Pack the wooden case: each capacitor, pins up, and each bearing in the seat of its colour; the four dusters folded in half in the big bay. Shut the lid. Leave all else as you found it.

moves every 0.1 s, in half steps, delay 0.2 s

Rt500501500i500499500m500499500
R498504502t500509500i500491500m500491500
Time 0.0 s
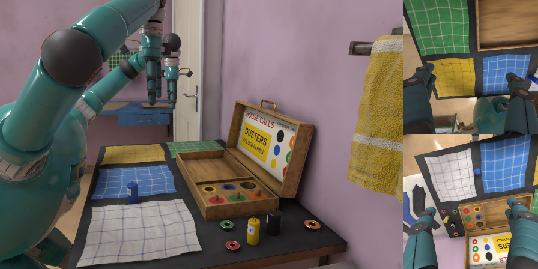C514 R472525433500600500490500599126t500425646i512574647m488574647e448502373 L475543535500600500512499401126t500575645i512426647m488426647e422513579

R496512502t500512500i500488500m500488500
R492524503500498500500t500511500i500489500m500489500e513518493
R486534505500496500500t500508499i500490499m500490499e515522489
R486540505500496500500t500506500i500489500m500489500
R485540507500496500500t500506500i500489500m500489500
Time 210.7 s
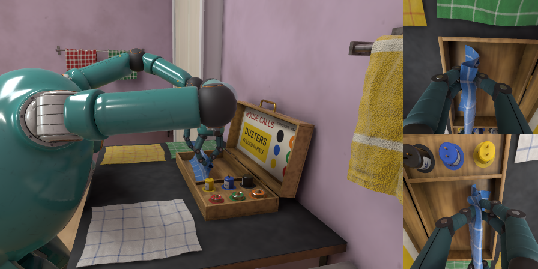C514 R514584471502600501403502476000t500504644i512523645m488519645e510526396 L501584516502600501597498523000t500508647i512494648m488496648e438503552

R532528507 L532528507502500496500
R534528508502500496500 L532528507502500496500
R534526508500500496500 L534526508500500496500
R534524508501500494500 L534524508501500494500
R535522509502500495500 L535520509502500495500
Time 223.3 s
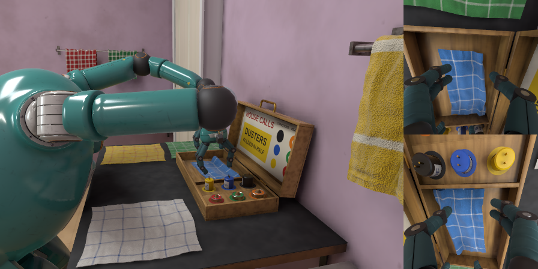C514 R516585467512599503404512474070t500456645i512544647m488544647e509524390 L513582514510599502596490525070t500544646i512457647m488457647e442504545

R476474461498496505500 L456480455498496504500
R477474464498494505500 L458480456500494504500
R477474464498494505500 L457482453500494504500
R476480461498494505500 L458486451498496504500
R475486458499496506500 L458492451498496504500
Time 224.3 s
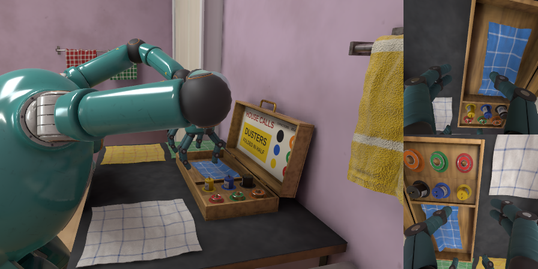C514 R502575444504600501406504465070t500456645i512544647m488543647e502518368 L489575488505600502594495535070t500544646i512457647m488457647e440492539

R475510452499494502500 L459510449499496502500
R473510451498496504500 L459510449499496502500
R474510449498496504500 L459508449499494502500
R476508450499494502500 L461508450498494504500
R475508452499494502500 L460508452498494504500
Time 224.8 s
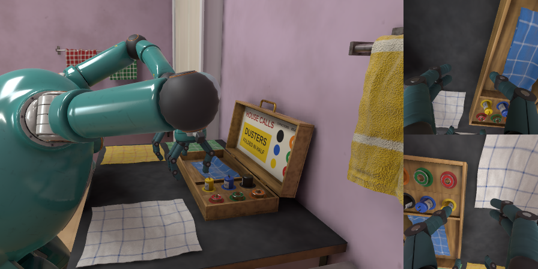C514 R495578431502600501408502461070t500456645i512544647m488543647e494517355 L478578474502600501592497540070t500544646i512457647m488457647e442489531

R477508457499496502500 L465508456499496502500
R482508466499496502500 L470506463499496502500
R487506475 L479506473e501492477
R492504483499498502500 L486504483
R495500491
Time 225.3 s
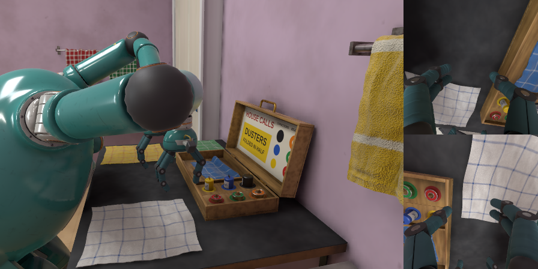C514 R489580419501600500410501456070t500456645i512544647m488543647e485514345 L469580462500600501590499544070t500544646i512457647m488457647e444488523

hold
L500500500
hold
B500500499
B496497489
B488492472
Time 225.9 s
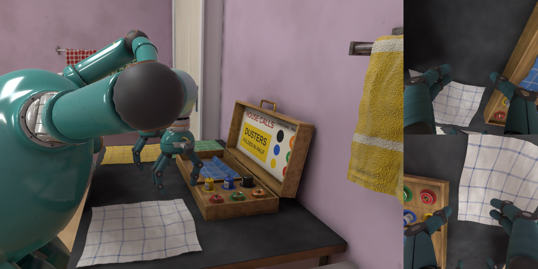C514 R488580418500600500410500456070t500456645i512544647m488543647e484514344 L467580460500600500590500544070t500544646i512457647m488457647e444487522

B481488456
B477485446
B477485446
L501500502500498500500 B481488455
B488492470
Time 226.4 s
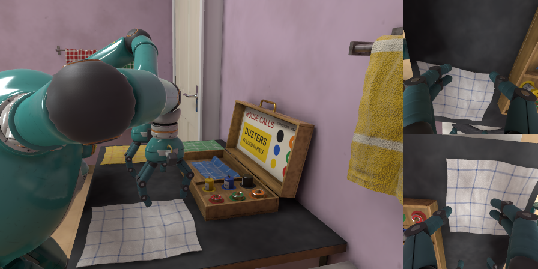C514 R478580395500600500405500469070t500456645i512544647m488543647e461514319 L463580440500600500595500531070t500544646i512457647m488457647e449487502

hold
hold
hold
hold
hold
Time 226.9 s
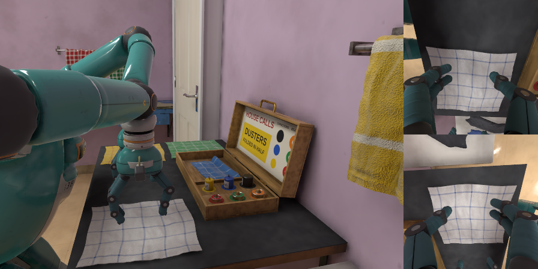C514 R472580384500600500403500476070t500456645i512544647m488543647e453514312 L461580430500600500597500525070t500544646i512457647m488457647e450487495

hold
hold
R500506500 L500506500
R498510500 L500510500
R498518500 L500518498
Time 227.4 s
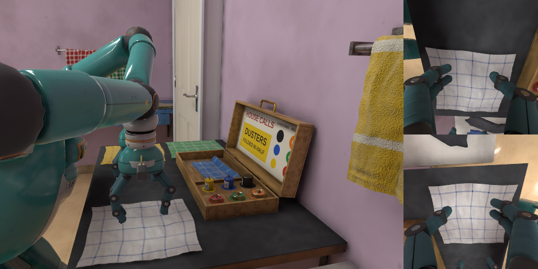C514 R472580384500600500403500476070t500456645i512544647m488543647e453514312 L461580430500600500597500525070t500544646i512457647m488457647e451487495

R498524500 L500522498
R498528498e505526497 L500524498
R498526498500500498500e504546491 L500526498500502498500
R498526498e506554493 L500526498
R498526500e506550493 L500524498
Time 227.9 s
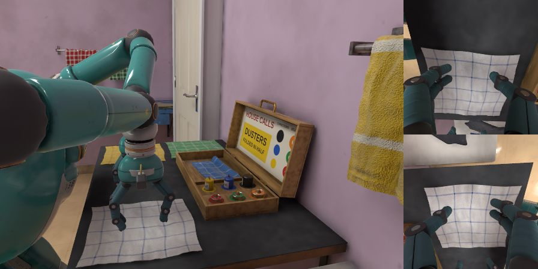C514 R472586384500600500403500476070t500456645i512544647m488543647e454520312 L461586430500600500597500524070t500544646i512457647m488457647e452490493

R498528500e505552495 L500526498
R498526500500502498500e501556494 L500524498e505510497
R498526498e499556496 L500524498e506510491
R498526498e497550495 L500524498
R498528500e498544500 L500526500
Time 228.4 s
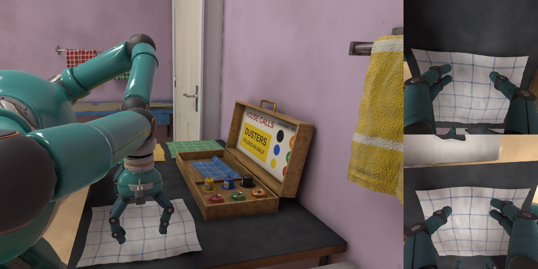C514 R471593384501600500403501476070t500456645i512544647m488543647e454534310 L461593429501600500597499524070t500544646i512457647m488457647e454493491

R498528500e498532500 L500528500
R500522500e500518502 L500522498
R500520500e498512498 L500520500
R500514500 L500514500500500498500
R500508500 L500508500
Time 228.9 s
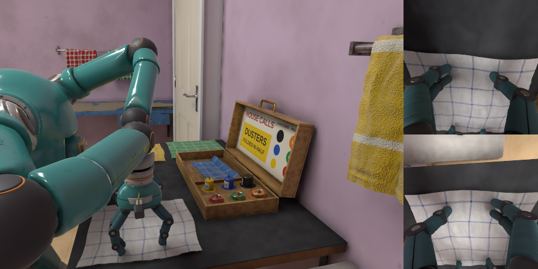C514 R471600383501600500403501476070t500456645i512544647m488543647e454542310 L461599429501600501597499524070t500544646i512457647m488457647e456497488

R500504500 L500506500
R500504500
hold
L500506500
Rt500504500i500495500m500496500 Lt500496500i500504500m500504500
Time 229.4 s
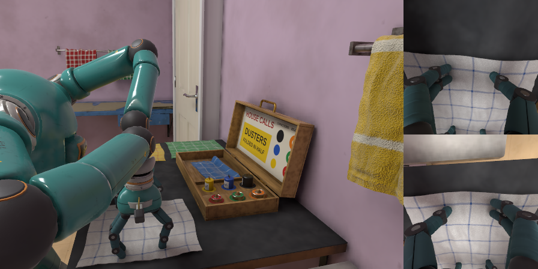C514 R471601383501600500403501476070t500456645i512543646m488543646e454543310 L461600429501600501597499524070t500544646i512457646m488457647e456497488

Rt500505500m500495500 L500506500500500500500t500495500i500505500m500505500
R502504500500500500500t500505500i500495500m500495500 Li500505500m500505500
Rt500505500i500495500m500495500 L502504500500500500500t500495499i500505500m500505500
R504502501500500500500t500505500m500495500
L504504501500500500500t500495500i500505500m500505500
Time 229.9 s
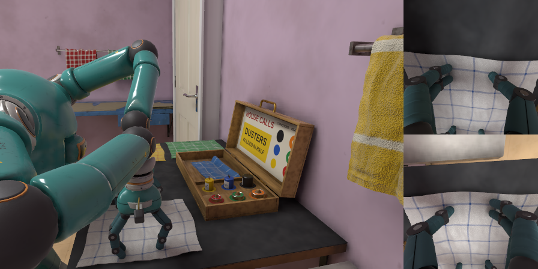C514 R471601383500600500403500476063t500461645i512542646m488542646e454543311 L461600429500600500597500523065t500541646i512459646m488459646e456498489

Rt500503500i500500501m500495500 Lt500495500
Rm500495500 Li500505500m500505500
Li500505500m500505500
Ri500499500m500499500 Lt500497500
Rt500511498i500491499m500493499 Lm500505500
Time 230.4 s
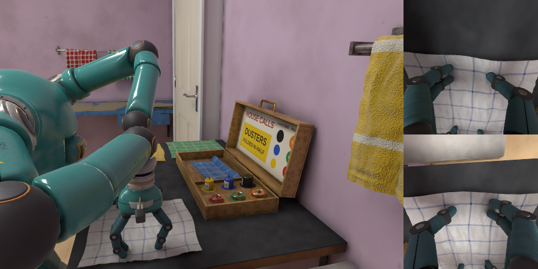C514 R471601383500600500403500477056t500465645i512541647m488536646e454543311 L461600429500600500597500524059t500537645i512461646m488461646e456498489

Rt500520495i500484498m500486498 Li500501500
Rt500522494i500480497m500483497 Lm500505500
R500502500t500491502i500496501m500503501
Lt500494499i500505500
R502500500i500507502 Lt500484497i500513499m500512499
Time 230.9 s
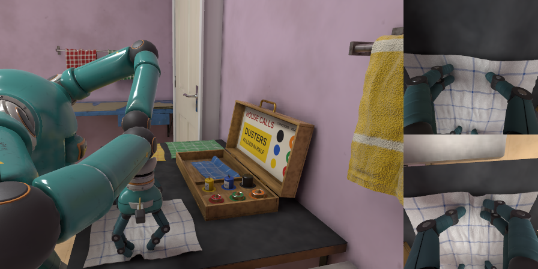C514 R471602383500600500403500477025t500483642i512526645m488523645e454543311 L461600429500600500597500523058t500536645i512461646m488462647e456498489

R504502501i500507501m500507501 L504504501t500475493i500520496m500520496
Ri500507501m500505501 Lt500480494i500519496
Ri500507501m500505501 Lt500490498i500513498m500514498
Ri500507501 L502500500t500500502i500504501m500505501
Rm500504501 Lt500503504m500501502
